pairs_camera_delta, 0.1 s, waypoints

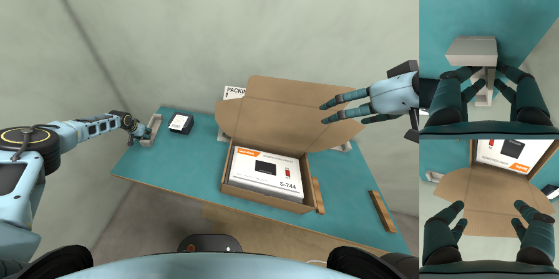R 346 -66 351, 0 15 99, -100 0 0, 83, tips 19 -49 131, 19 50 132, -19 50 132, -19 -50 132. L -369 -22 796, 3 29 96, -100 -6 5, 17, tips 18 16 132, 19 -18 131, -19 -14 131, -19 15 131. Base. Head 0 51. Camera 645, 0 -62 -78

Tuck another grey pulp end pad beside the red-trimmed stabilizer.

R: position x=+0 y=+0 z=+1 rotation rx=+0.0 ry=+0.0 rz=-0.6 grip=-3 thumb thumb_x=+0 thumb_y=+2 thumb_z=+0 index index_x=+0 index_y=-2 index_z=+0 middle middle_x=+0 middle_y=-2 middle_z=+0 ring ring_x=+0 ring_y=+2 ring_z=+0 | L: position x=+0 y=+1 z=+1 rotation rx=+0.2 ry=+0.2 rz=+0.5 grip=-6 thumb thumb_x=+0 thumb_y=+0 thumb_z=+0 index index_x=+0 index_y=+6 index_z=+0 middle middle_x=+0 middle_y=+1 middle_z=+0 ring ring_x=+0 ring_y=+1 ring_z=+0 | base forward=+1 left=+0 turn_left=+0.0 | head pan=+0.2 tilt=+0.0
